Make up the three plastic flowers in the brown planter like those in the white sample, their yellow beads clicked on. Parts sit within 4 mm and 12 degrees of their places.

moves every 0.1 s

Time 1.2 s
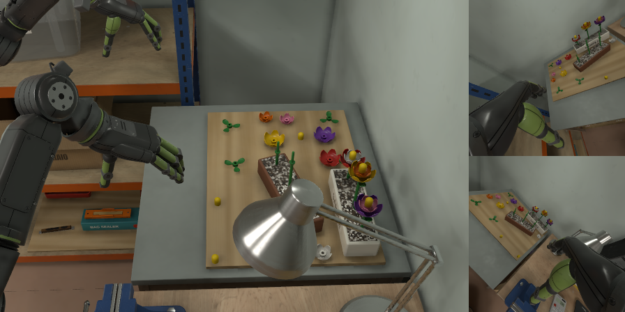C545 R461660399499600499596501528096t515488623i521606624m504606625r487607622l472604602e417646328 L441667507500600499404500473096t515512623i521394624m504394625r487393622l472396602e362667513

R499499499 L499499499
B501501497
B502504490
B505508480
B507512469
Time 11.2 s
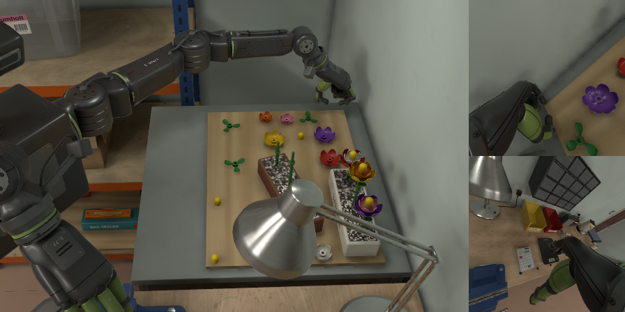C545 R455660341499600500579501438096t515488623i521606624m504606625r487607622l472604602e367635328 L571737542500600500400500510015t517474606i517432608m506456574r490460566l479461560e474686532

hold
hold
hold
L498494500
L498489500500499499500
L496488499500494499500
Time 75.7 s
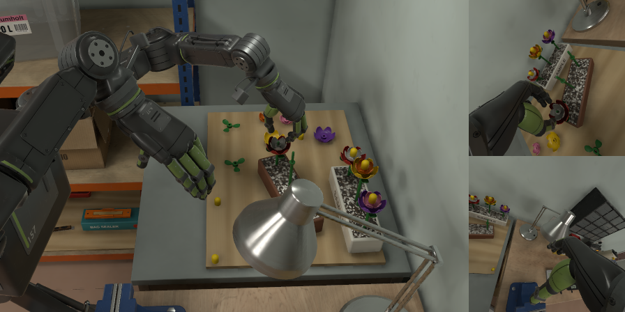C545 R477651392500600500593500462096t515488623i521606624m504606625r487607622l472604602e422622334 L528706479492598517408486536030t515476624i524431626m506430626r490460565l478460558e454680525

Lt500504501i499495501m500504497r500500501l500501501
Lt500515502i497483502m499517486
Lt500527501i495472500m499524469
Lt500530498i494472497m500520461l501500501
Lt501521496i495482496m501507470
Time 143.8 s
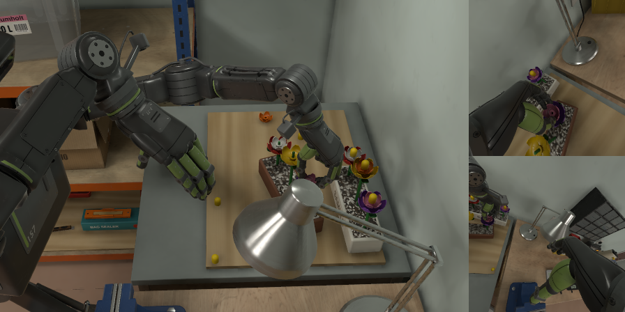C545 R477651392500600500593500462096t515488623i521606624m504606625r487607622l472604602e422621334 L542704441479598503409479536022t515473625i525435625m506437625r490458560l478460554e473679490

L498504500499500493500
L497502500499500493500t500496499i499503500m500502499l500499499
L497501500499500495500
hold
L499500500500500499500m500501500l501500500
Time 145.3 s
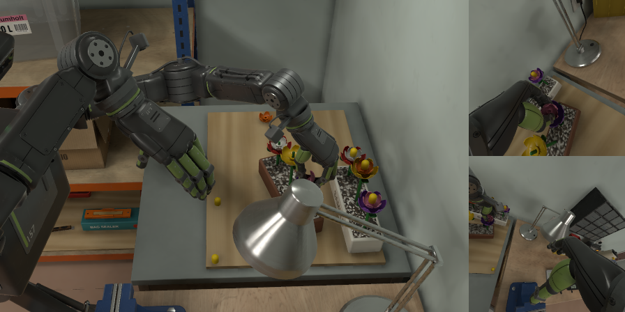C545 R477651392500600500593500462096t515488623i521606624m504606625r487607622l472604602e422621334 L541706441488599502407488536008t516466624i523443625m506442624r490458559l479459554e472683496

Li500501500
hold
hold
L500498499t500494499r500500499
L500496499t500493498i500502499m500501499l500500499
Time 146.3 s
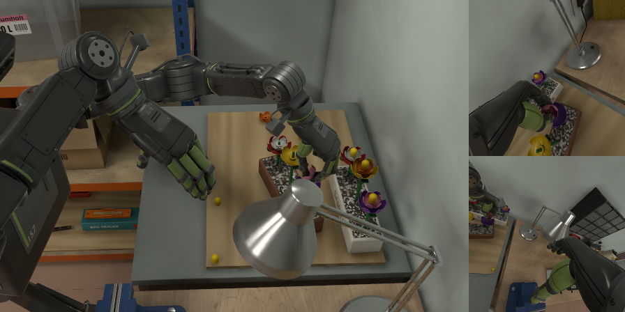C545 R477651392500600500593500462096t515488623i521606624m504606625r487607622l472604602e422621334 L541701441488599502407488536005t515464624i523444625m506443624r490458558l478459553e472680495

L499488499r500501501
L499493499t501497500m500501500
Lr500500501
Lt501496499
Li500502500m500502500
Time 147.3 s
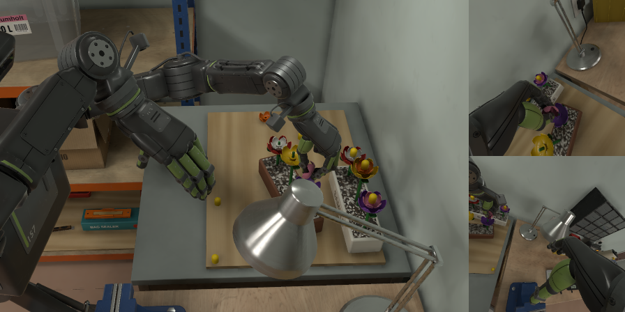C545 R477651392500600500593500462096t515488623i521606624m504606625r487607622l472604602e422621334 L541699441488599502407488536004t515464624i523445625m506444624r490458560l479459554e472679494

L495495500
L490493500
L479498500500500498500
L468505501499500497500
L460514501499500497500
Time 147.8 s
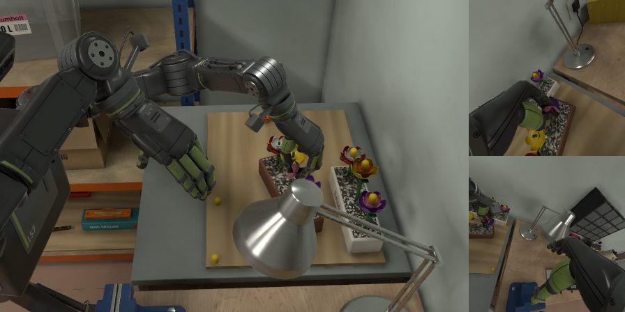C545 R477651392500600500593500462096t515488623i521606624m504606625r487607622l472604602e422621334 L531699441491600501407492536004t515464624i523445625m506444624r490458560l479459554e470681501

L457520501499500497500t501494498m500502499
L458527500499500497500t501493498r500500499e484516530
L462531500499500497500i500503499l500500499e483516528
L468537500500500497500r500500498
L473541500500500497500m499503499
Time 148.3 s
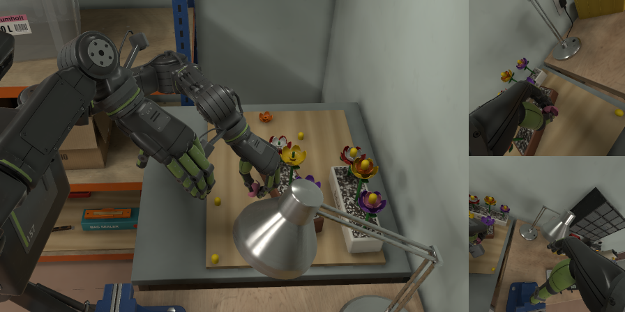C545 R477651392500600500593500462096t515488623i521606624m504606625r487607622l472604602e422621334 L512717442498600501407498536003t515463624i524445625m507444624r490458558l479459553e461691516

L482543500499500498500i499503499
L488544500
L494539499500500499500
L497532499
L499522499
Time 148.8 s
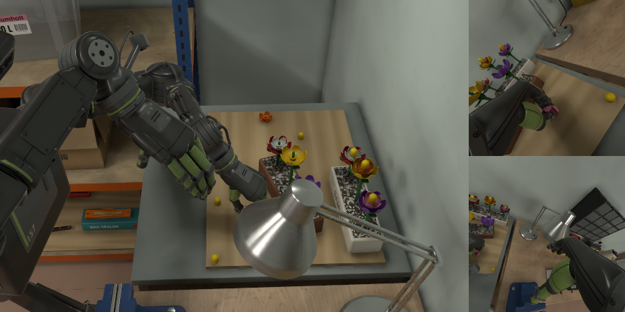C545 R477651392500600500593500462096t515488623i521606624m504606625r487607622l472604602e422621334 L508738442500600500407500535003t515463624i524444625m506445624r490458558l479459553e456702520

L499513499
L499505500
hold
L499499499
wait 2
L498499499500501500500
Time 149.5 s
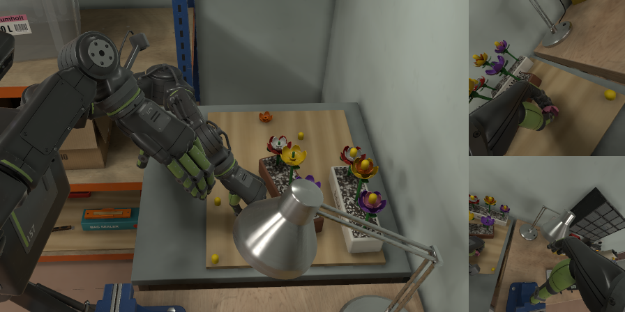C545 R477651392500600500593500462096t515488623i521606624m504606625r487607622l472604602e422621334 L508740442500600500407500535003t515463624i524444625m506445624r490458558l479459553e455703520

L498500499
L499502499
L499504499
L499505499
L499504500
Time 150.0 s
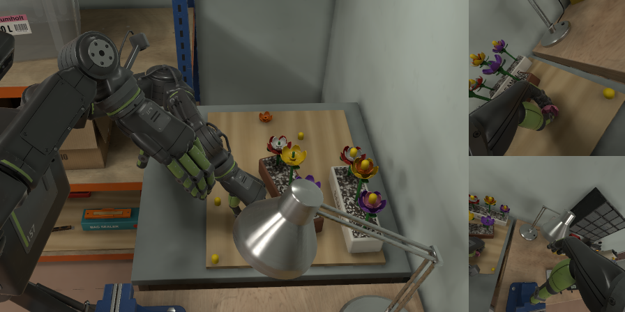C545 R477651392500600500593500462096t515488623i521606624m504606625r487607622l472604602e422621334 L508742442500600500407500536003t515463624i524444625m506445624r490458558l479459553e455704520

L499497500
hold
L499497499t501496499i499504499m500501500
hold
hold
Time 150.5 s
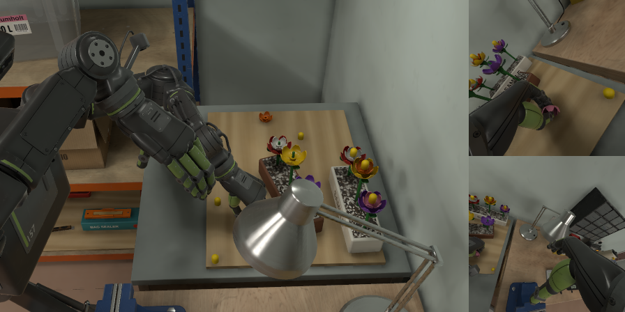C545 R477651392500600500593500462096t515488623i521606624m504606625r487607622l472604602e422621334 L508742442500600500407500536001t516461624i523445625m506446624r490458558l479459553e455704520

hold
Lt501498499i500502499
L499498499t500499500i500499500m500499500
Lt500502500i500498500m500498500
Lt500502500i500498500m500497500
hold
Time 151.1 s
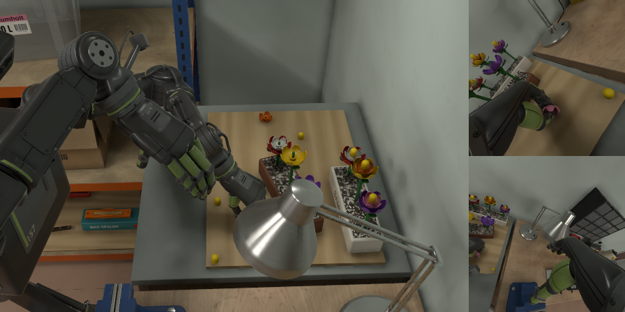C545 R477651392500600500593500462096t515488623i521606624m504606625r487607622l472604602e422621334 L508741442500600500407500536004t516463624i523444625m506444624r490458558l479459553e455704520

Li500498500r500500501l500500501
L500498499t500504500i500495500m500496500r500501504l500501504
Lt500505501m500495501
L500498499t499507501i500494501m500493501r500500504l500500503
L500498499r500500503l500500502
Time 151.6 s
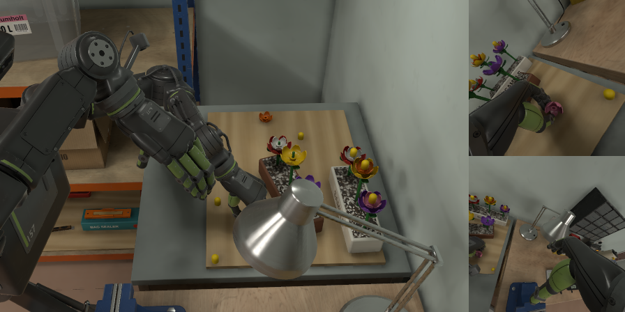C545 R477651392500600500593500462096t515488623i521606624m504606625r487607622l472604602e422621334 L508741441500600500407500536016t515468624i523438625m506438625r490459562l478460556e455704520

L501498498t500506500i500494500m500494500
L501499498t500504500r500500502l500500501
L501499498t500506500i500494500m500495500l500500501
L501499498t500504500r500500502
L501499498t500505500i500495500m500495500r500501501
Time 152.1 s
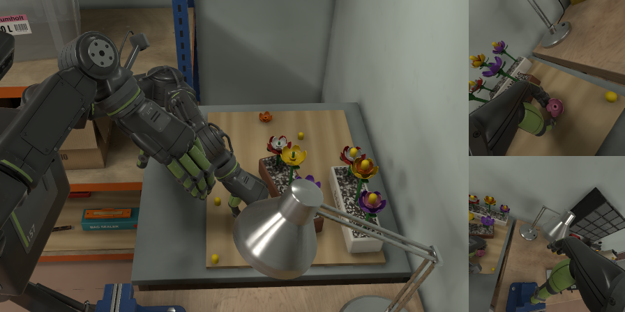C545 R477651392500600500593500462096t515488623i521606624m504606625r487607622l472604602e422621334 L509741441500600500407500536031t515476624i523430626m506430625r490459565l478460558e456704519

L501499498t500504500l501501501
Lt500506500i500495500m500495500
L500499499t500504500
L500499499t500505500i500495500m500495500
hold
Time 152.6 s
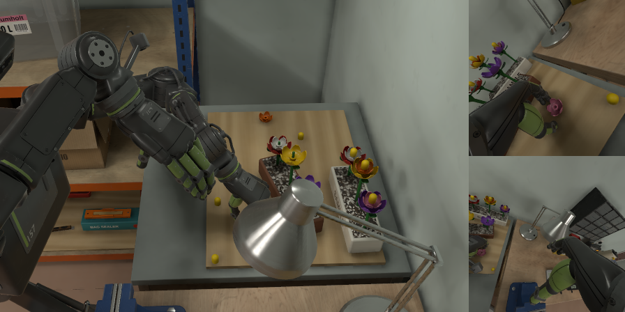C545 R477651392500600500593500462096t515488623i521606624m504606625r487607622l472604602e422621334 L510741440500600500407500536043t515482624i523424626m506424625r490460566l479461559e456704518

hold
L499498499
L499496499
L499492499
L499489499500502500500
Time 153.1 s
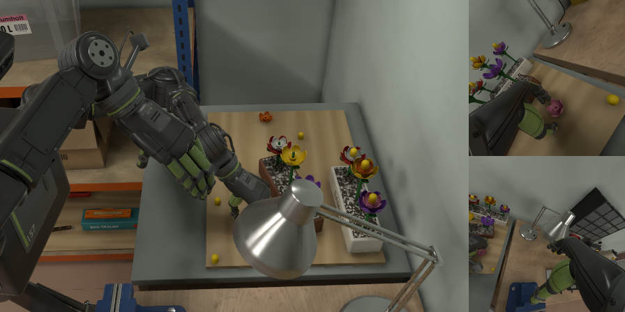C545 R477651392500600500593500462096t515488623i521606624m504606625r487607622l472604602e422621334 L510740440500600500407500536049t515485624i523421625m506421625r490460566l479461559e457704518

L498486498500506500500
L498486499500509500500
L498487499500511500500
L498490499500511500500
L498492498500508500500
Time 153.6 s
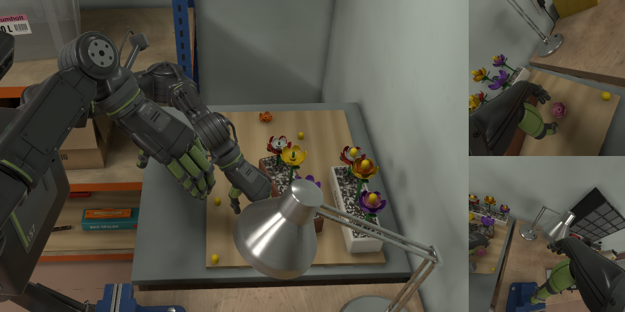C545 R477651392500600500593500462096t515488623i521606624m504606625r487607622l472604602e422621334 L510734440500600500414500551049t515485624i523421625m506421625r490460566l479461559e457701520

L499494498500504500500
L499497499
hold
hold
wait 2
L499499499500502500500
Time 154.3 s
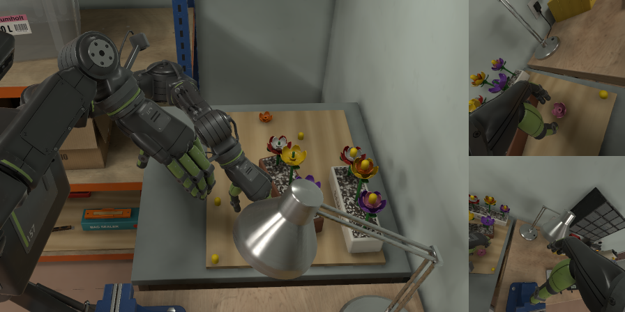C545 R477651392500600500593500462096t515488623i521606624m504606625r487607622l472604602e422621334 L509733439500600500416500554049t515485624i523421625m506421625r490460566l479461559e457700520

L499499498500505500500
L499499498500508500500
L499499498500510500500
L500499497500513499500
L500499496500515499500
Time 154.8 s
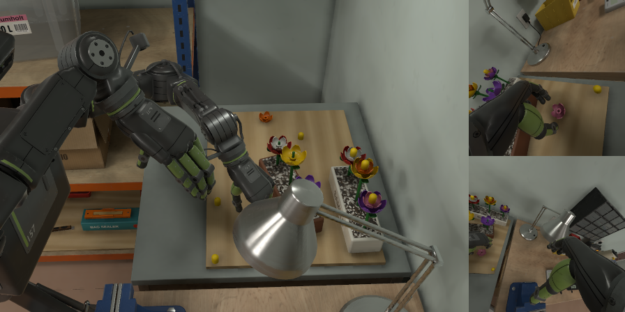C545 R477651392500600500593500462096t515488623i521606624m504606625r487607622l472604602e422621334 L510733438500600500427500569049t515485624i523421625m506421625r490460566l479461559e456700520

L499499496500516500500
L499499497500515500500
L499499497500513500500
L499499498500510500500
L499499498500507500500
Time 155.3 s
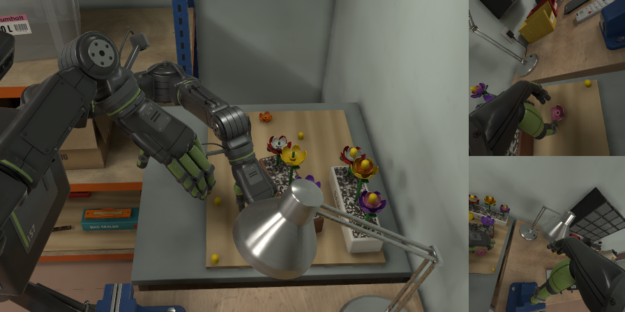C545 R477651392500600500593500462096t515488623i521606624m504606625r487607622l472604602e422621334 L510733437500600500446500584049t515485624i523421625m506421625r490460566l479461559e457701519

L499499499500504500500
L499499499500502500500
hold
hold
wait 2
L499503498
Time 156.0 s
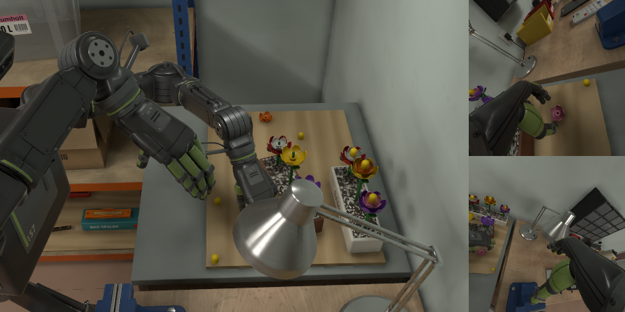C545 R477651392500600500593500462096t515488623i521606624m504606625r487607622l472604602e422621334 L510733437500600499448501585049t515485624i523421625m506421625r490460566l479461559e457701519

L500509498501500500500
L500514497
L499516497
L499512498
L499507499
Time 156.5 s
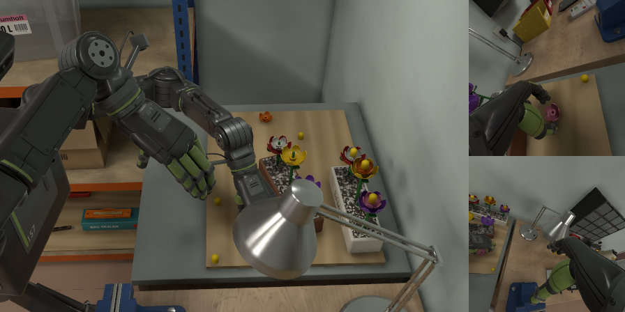C545 R477651392500600500593500462096t515488623i521606624m504606625r487607622l472604602e422621334 L510740436500600500448500585049t515485624i523421625m506421625r490460566l479461559e457704518

L499503500
hold
hold
Lt500492500i500506500m500506500
Lt500486500i500512500m500512500
Li500512500m500512500
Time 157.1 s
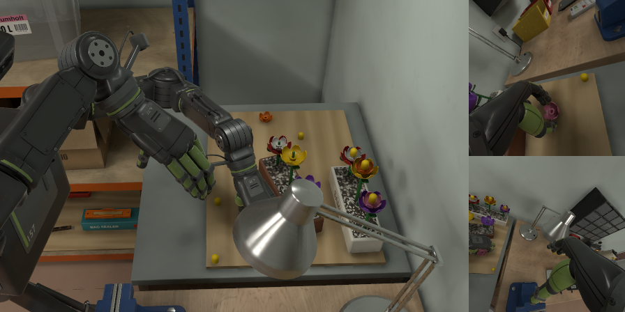C545 R477651392500600500593500462096t515488623i521606624m504606625r487607622l472604602e422621334 L510741436500600500448500585041t515481625i523424626m506424625r490460566l479461559e457704518

Lt501498500i500502500m500501500
Lt501496498i500501499m500500499r500500498l500500498
Li500500499r500500497
L499499499t500495499i500503499m500503499l501500497
Lt500497500r500500497
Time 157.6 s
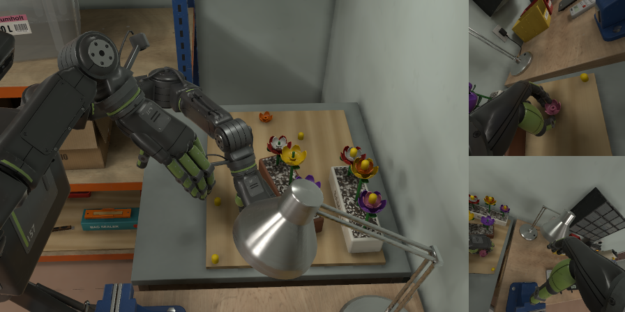C545 R477651392500600500593500462096t515488623i521606624m504606625r487607622l472604602e422621334 L510741436500600500448500585026t516472623i524431625m506430625r491460563l479461557e457704518

Li500502500l500499498
Lr499499498
Lt500500501i500502501m500503501r499500504l500500504
Lt500502501i500498501m500499501r500501503l500500502
Lt500505500i500495500m500496500r500501503l500500502
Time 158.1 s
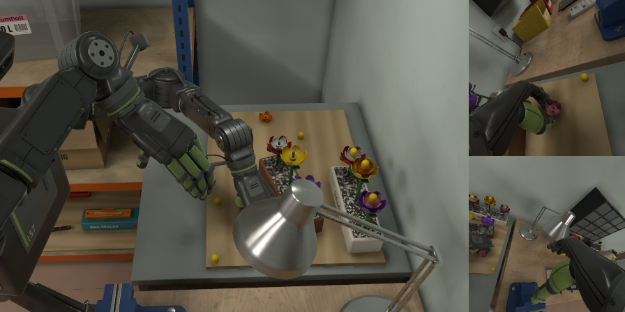C545 R477651392500600500593500462096t515488623i521606624m504606625r487607622l472604602e422621334 L510741436500600500448500585023t515472624i524433626m506433625r490460564l479461558e457704518

Lt500510500i500491500m500491500r500500502l500500502
Lt500512500i500490500m500490500l500500501
Lt500509500m500492500l500500501
Lt500505500i500496500
hold
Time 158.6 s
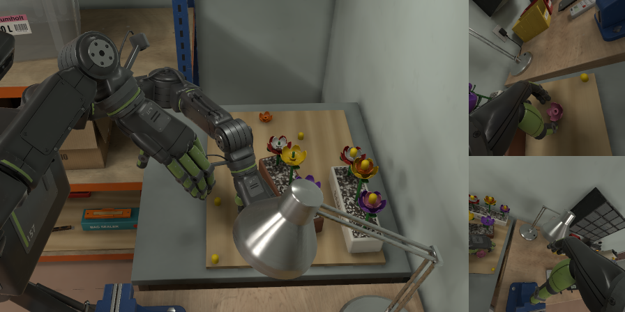C545 R477651392500600500593500462096t515488623i521606624m504606625r487607622l472604602e422621334 L510741436500600500448500585049t515485624i524421625m506421625r490460566l478460559e457704518

hold
hold
L499495499
L499491499e501492502
L499485500e502491501
L499482500
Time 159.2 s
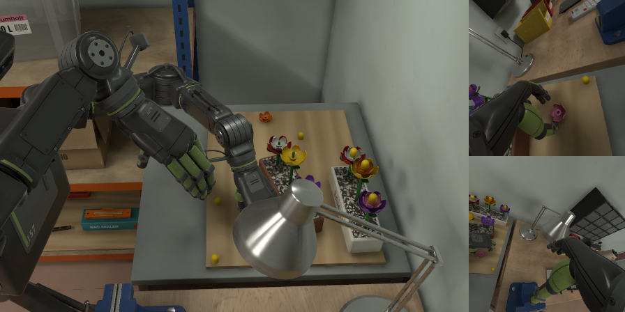C545 R477651392500600500593500462096t515488623i521606624m504606625r487607622l472604602e422621334 L510736436500600500448500585049t515485624i524421625m506420625r490460566l478460559e457702518

L499482499
L498485499
L499491499
L499496500
hold
hold
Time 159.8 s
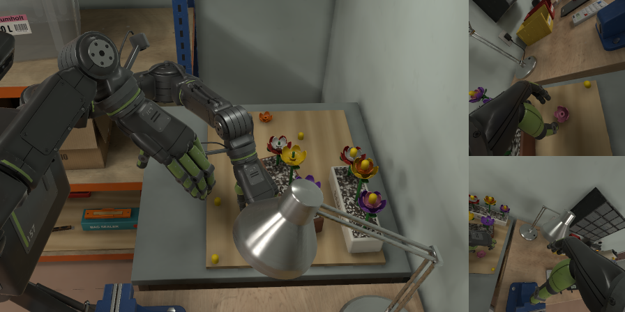C545 R477651392500600500593500462096t515488623i521606624m504606625r487607622l472604602e422621334 L510732436500600500448500586049t515485624i524421625m506420625r490460566l478460559e458700518

hold
Lt500501500i500498500m500501500
Lt500507501i498492501m500510497
Lt500516501i495483501m499529479
L499499499t500522499i494479498m500533460
Lt500519498i494484497m501520462
Lm501506474
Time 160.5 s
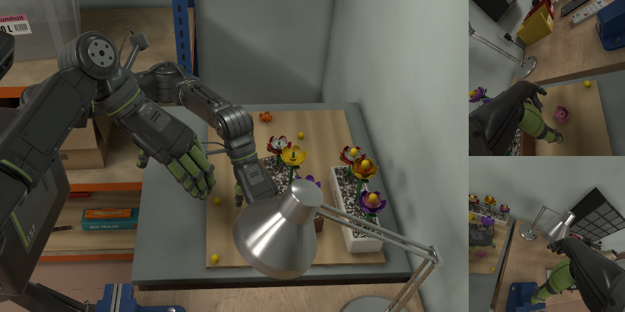C545 R477651392500600500593500462096t515488623i521606624m504606625r487607622l472604602e422621334 L510732436500600500448500585066t515508624i517398625m506455587r490460566l478460559e458700518

hold
Li499499500m500501494
hold
hold
L499499499499498499500t500498501i500502501
